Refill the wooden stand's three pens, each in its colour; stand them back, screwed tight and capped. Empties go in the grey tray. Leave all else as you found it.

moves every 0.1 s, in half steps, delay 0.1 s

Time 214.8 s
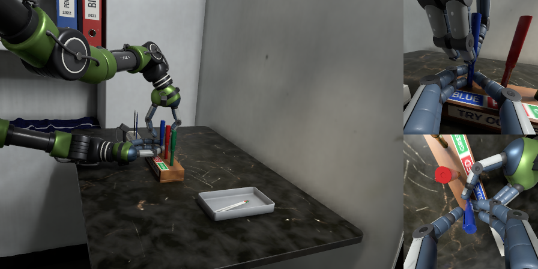C517 R476577496494600495401494490023t500479646i512520647m488519647e428516417 L475588494584499555555500416006t500511646i512488647m488488647e348556442

hold
L497510499498500501500
hold
hold
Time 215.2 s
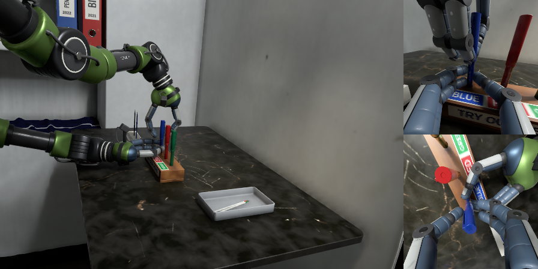C517 R476577496494600495401493490023t500479646i512520647m488519647e428516417 L475589494584499555555501416006t500511646i512488647m488488647e348556442

R502500499
R503500501t500505500i500496500m500496500
R503500501498500501500i500495500m500495500
Rt500505500i500495500m500495500
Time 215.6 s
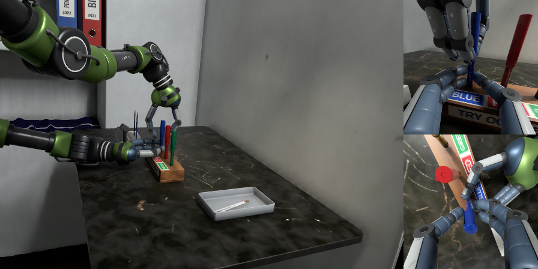C517 R476578497494600495401493490017t500483646i512517647m488517647e429515418 L475589494584499555555501416006t500511646i512488647m488488647e348556442

Rt500505500i500495500m500495500
Rt500505500i500495500m500495500
R499498498t500505500i500495500m500495500
Rt500501500i500494500m500495500
